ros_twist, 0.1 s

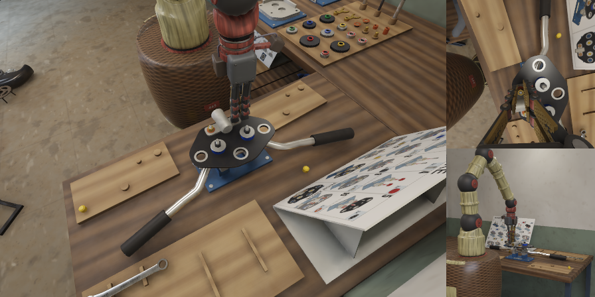R 438 -11 994, -1 0 -100, 99 -16 0, 13. Camera 807 -197 1422, -54 20 -82, 43 90 -7

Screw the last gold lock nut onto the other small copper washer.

twist: {linear: {x: 0.000, y: 0.000, z: 0.000}, angular: {x: -0.02, y: 0.00, z: 0.04}}
gripper: {position: 0.028}
